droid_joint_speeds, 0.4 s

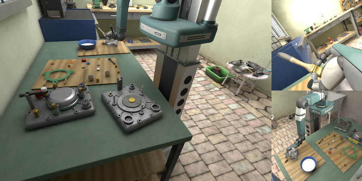R joints 84 77 96 -69 78, 160 -647 880, 66 -69 -30, -72 -70 3, 11, tips 16 27 108, 18 63 109, 6 45 62. Torso joints 747. Base. Camera 558 629 1251, -41 -69 -59, -88 47 6

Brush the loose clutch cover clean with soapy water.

[0.10, -0.02, 0.18, -0.17, -0.01, 1.00, 0.000, 0.000, 0.000, 0.000, 0.000, 0.000, 0.000, 0.000, 0.000, 0.000, 0.000, 0.000, 0.000]
